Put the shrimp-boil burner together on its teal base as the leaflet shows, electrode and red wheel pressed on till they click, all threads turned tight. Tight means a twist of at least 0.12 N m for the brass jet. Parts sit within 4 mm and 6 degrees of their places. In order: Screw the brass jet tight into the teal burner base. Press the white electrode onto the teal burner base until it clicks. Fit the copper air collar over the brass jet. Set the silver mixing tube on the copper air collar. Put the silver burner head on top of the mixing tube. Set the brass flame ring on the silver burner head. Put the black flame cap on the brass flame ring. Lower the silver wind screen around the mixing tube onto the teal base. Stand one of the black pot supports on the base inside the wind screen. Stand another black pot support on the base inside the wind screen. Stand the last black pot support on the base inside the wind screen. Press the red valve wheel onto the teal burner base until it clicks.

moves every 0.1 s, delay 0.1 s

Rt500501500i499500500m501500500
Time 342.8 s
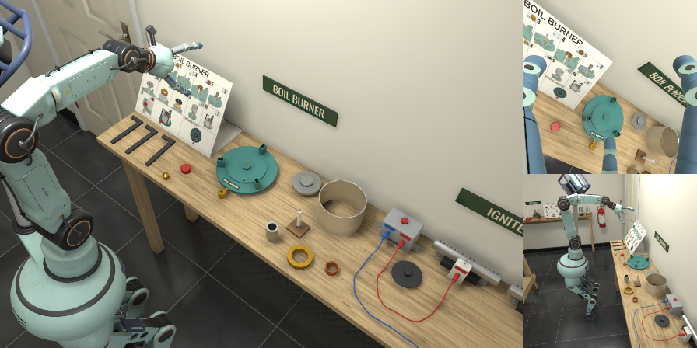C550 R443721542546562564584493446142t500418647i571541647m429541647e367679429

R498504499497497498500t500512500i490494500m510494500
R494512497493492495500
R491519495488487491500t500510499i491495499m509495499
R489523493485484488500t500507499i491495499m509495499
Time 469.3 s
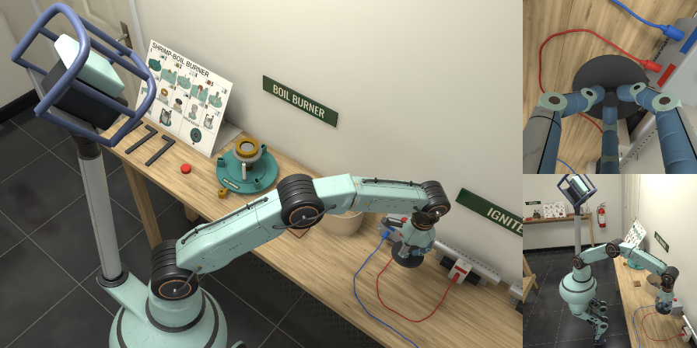C550 R607801434500600500572499570015t500485646i514509646m487507646e520718421

R459491534500496500500
R459492535500495500500
R459492535500495501500
R459493535500495501500
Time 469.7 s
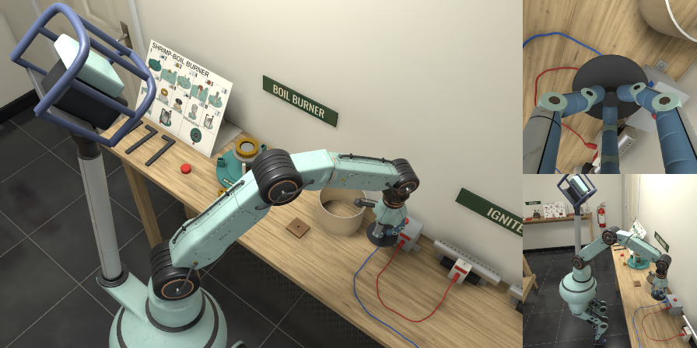C550 R589797449501600500567499575015t500485646i514509646m487507646e507705427

R460493534500495501500
R459493535501495500500
R459493534501495500500
R459492534500495501500
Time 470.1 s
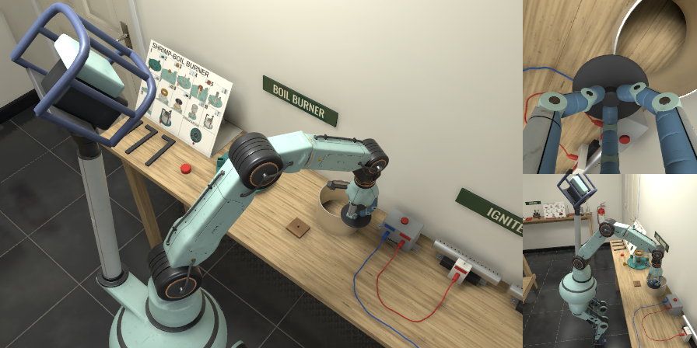C550 R571795464501600500561499579015t500485646i514509646m487507646e495698430

R460492534500495501500
R459493535501494501500
R459493535501494500500
R459492534500495500500
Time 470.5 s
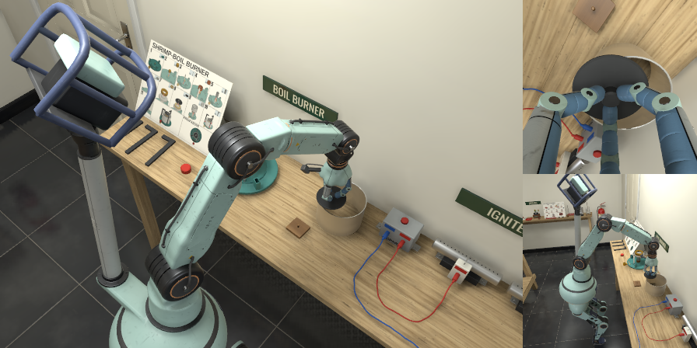C550 R553792479501600501554499584015t500485646i514509646m487507646e486694433

R458493534500495501500
R460493534501495501500
R460493534501495501500
R459492534501495501500
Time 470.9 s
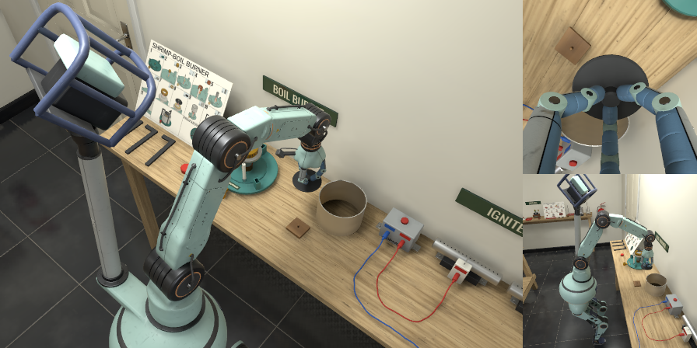C550 R535789494501600501547499588015t500485646i514509646m487507646e479692436

R459493535501495500500
R460493534500495500500i470481476m530484476
R459493534500495501500
R459493534501496501500
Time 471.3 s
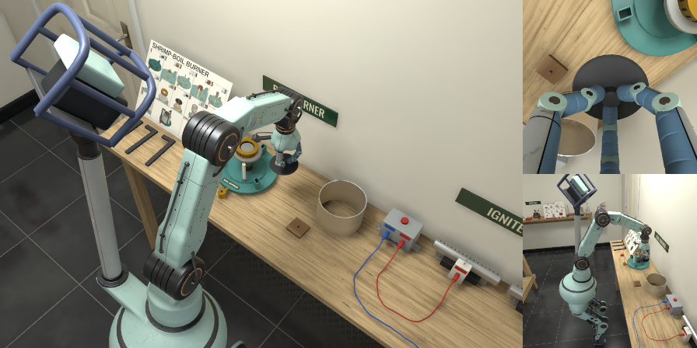C550 R517787509501600501541499591015t500485646i514509646m488508646e473692440

R459494535501496501500
R459495534501496500500
R461498533500496500500
R467501528500497501500
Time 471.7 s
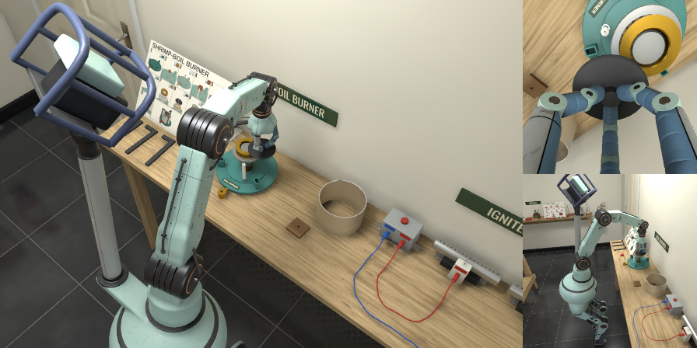C550 R499785524501600501535498594015t500485646i515509646m488508646e469694447

R475506522501498501500
R486508512
R494508504
R499505500
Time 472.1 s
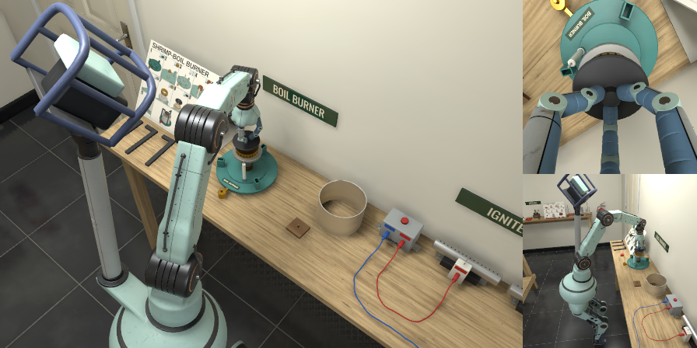C550 R490788532501600502533498595015t500485646i515509646m488508646e467697451

hold
hold
hold
R501499499500500501500
R503500499500500502500
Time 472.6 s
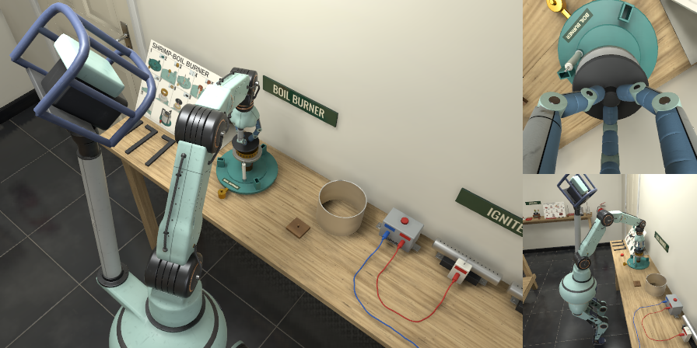C550 R490789532500600502533498595015t500485646i515509646m488508646e468697451

R504502499500500502500
R504503499500500502500
R502503499500500502500
R501503500
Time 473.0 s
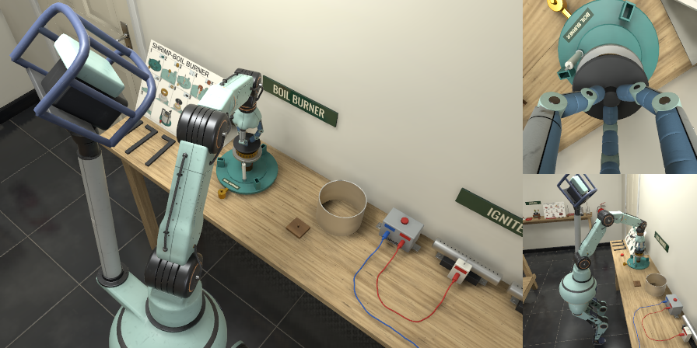C550 R491790532497600502533499595015t500485646i515509646m488508646e469698452

R500503500
R500502500m529483478
R500502500
R500502500
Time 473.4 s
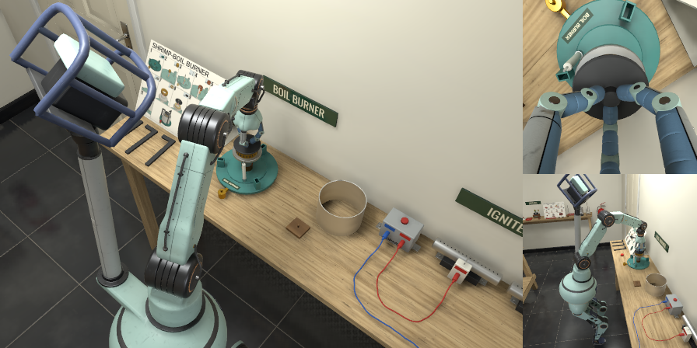C550 R491792532497600502533499595015t500485646i515509646m488508646e469698453

R499501500
R499501500
R500501500
hold
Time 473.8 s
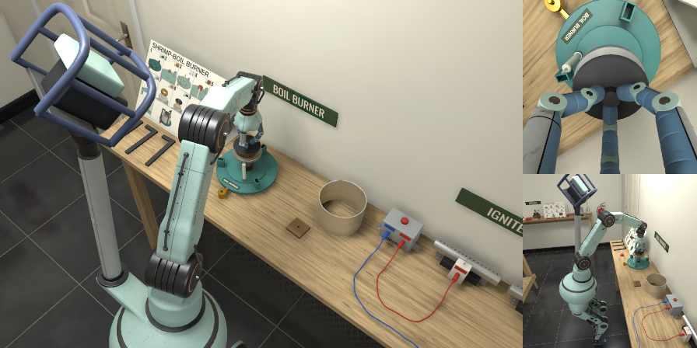C550 R491793532497600502533500595015t500485646i515509646m488508646e469698453

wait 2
R500500500t500512494i483490490m516491491
Rt500501500i499500500m501500500
Rt500498500i502501500m498501500
Rt500496500i503502500m497502500
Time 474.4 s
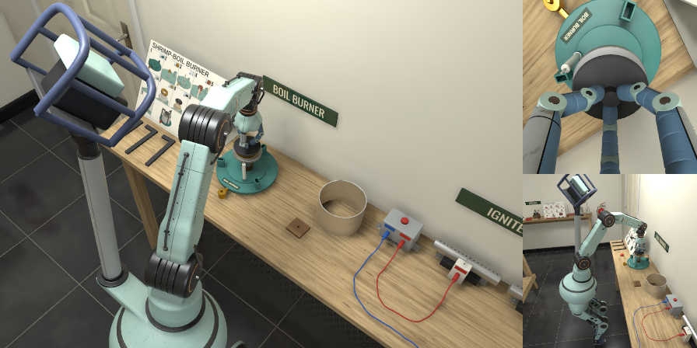C550 R491793532497600502533499595018t500484646i516510647m486508647e469699453

Rm498501499
hold
Rt500499500m497501500
Rt500499500
Rt500498500
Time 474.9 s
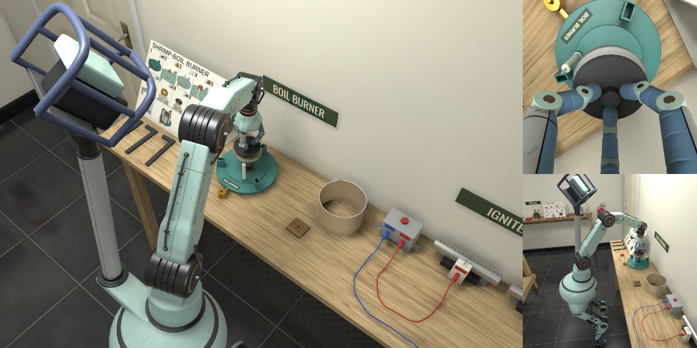C550 R491793532497600502533499595025t500480646i518511646m482510646e469699453

Ri501500500m499501500
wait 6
R500501500
hold
hold
R499500500
Rt500499501
hold
hold
R500501501t500505500i496498500m504498500
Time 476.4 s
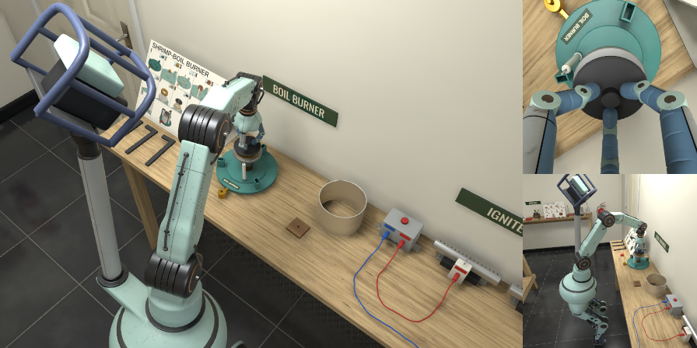C550 R491793532497600502533499595027t500479647i519511646m481511646e469698453

hold
Rt500505500i496498500m504498500
Rt500505500i496497500m504497500
Rt500504498i495497497m505497497
R500501500t500513493i483490489m518490489
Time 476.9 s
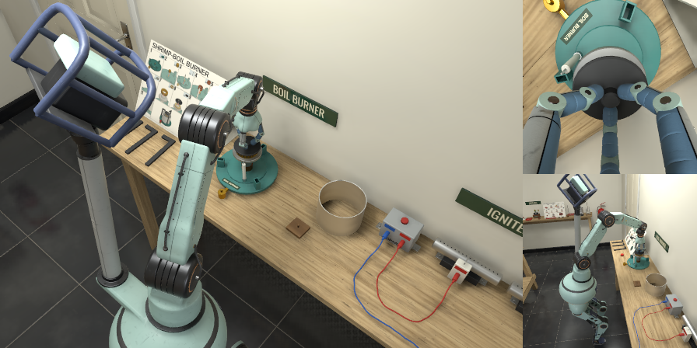C550 R491793532497600502533500595019t500484647i516509647m484509647e469699453

Rt500522486i473484479m528484479
Rt500524485i470483477m530482476
Rm530482477
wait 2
R500498500
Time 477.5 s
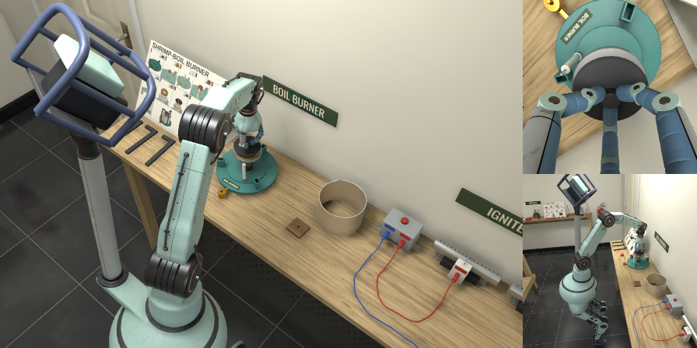C550 R491793532497600502533500595015t500486645i514508645m486508645e469699453

R500496500
R499496500
hold
R498499499
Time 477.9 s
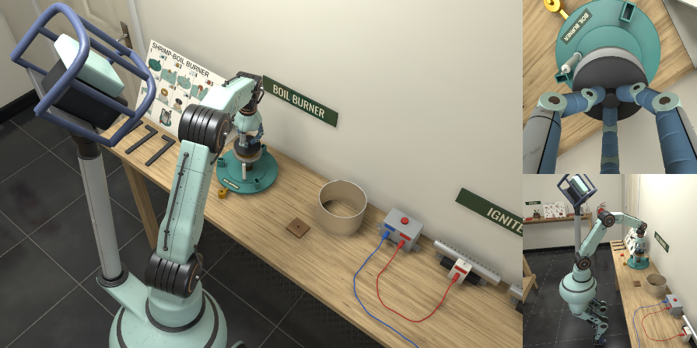C550 R491793532497600502533499595015t500486645i514508645m486508645e469698453

hold
R499499500
R499500500
R500501500
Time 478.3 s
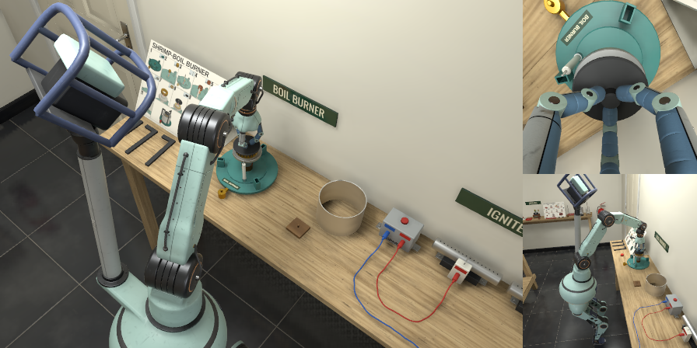C550 R490793532497600502533499595015t500486645i514509645m486508645e469698453

R500501500
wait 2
Rt500512494i484491491m516491491
Rt500499500i499500500m501500500
Rt500498500i502501500m498501500
Rt500496500i503502500m497502500
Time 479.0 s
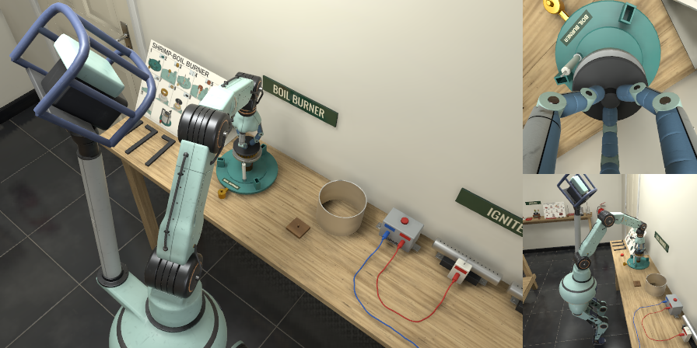C550 R490793532497600502533499595019t500483646i515510646m484509646e469698453

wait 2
Rt500498500
Rt500498500i502500500m499501500
Rt500497501m498501501
Ri502501501
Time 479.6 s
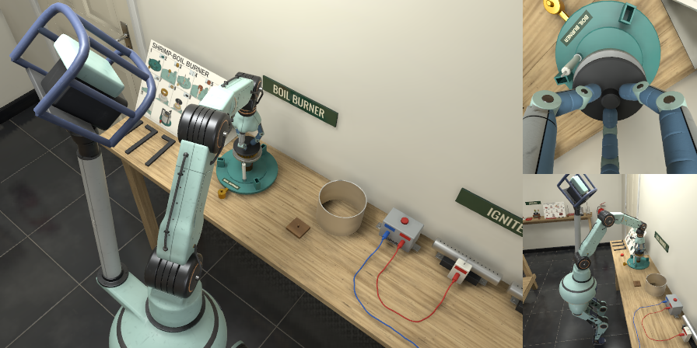C550 R490793532497600502533499595027t500479646i519511646m481511647e469698453

hold
Rm499500500
Rt500498501
R500498500
R500494500
R500488500
R500482500
